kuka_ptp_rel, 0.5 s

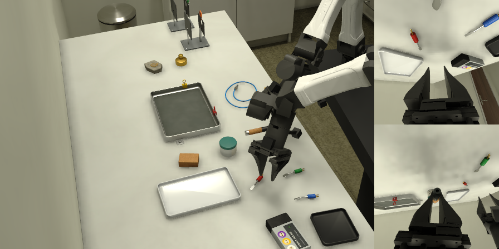R joints 39 12 126 7 104 36, 380 -62 79, 59 17 -79, -3 98 19, 14. L joints 30 32 92 46 124 73, 461 139 79, 41 41 -81, -72 70 -1, 34. Camera 746 1089 1112, -6 -76 -65, -99 13 -6

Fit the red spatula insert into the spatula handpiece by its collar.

R: PTP_REL {A1 -15.42, A2 -10.30, A3 1.73, A4 5.69, A5 -22.66, A6 1.89}
R: GRIP(4.5)
L: PTP_REL {A1 7.29, A2 10.61, A3 -11.86, A4 5.96, A5 1.33, A6 8.70}
